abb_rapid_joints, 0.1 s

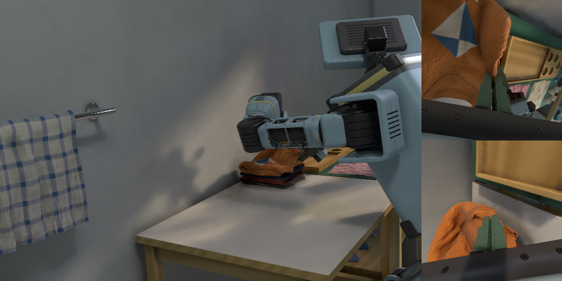R joints 95 56 -79 123 25 -61 140, 577 -203 810, 76 18 -63, -53 -40 -75, 2. L joints 116 9 -75 81 81 -69 78, 578 -105 909, 18 -52 -83, 9 -84 54, 4. Torso joints 320. Base. Camera -501 1437 1280, 68 -71 -18, -73 -68 -7
T_ROB_R: MoveAbsJ [95.2,55.6,-79.0,123.0,25.3,-60.6,140.3], vmax, fine, tool0;
T_ROB_R: g_MoveTo 2.4;
T_ROB_L: MoveAbsJ [115.5,9.0,-74.6,81.1,80.9,-69.4,78.4], vmax, fine, tool0;
T_ROB_L: g_MoveTo 3.9;
Set_torso [320.4];
Set_base [0.0,0.0,0.0];

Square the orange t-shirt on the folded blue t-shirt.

T_ROB_R: MoveAbsJ [96.2,55.9,-79.8,123.2,25.5,-60.8,136.6], vmax, fine, tool0;
T_ROB_R: g_MoveTo 3.2;
Set_base [-0.1,0.2,0.0];
